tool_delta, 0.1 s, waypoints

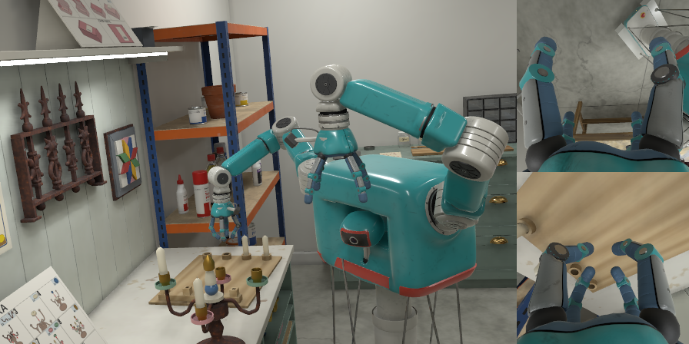R -174 627 1997, -1 100 0, -99 0 10, 35, tips 0 -24 123, 24 0 123, 0 24 123, -24 0 123. L 133 285 1137, 0 100 0, -52 0 86, 126, tips 0 73 123, 73 0 123, 0 -73 123, -73 0 123. Base. Camera 774, -2 20 98, 100 9 0

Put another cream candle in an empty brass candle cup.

R500500500500499500500t500500500i500500500m500500500r500500500 L500500500500500500500 B500500500
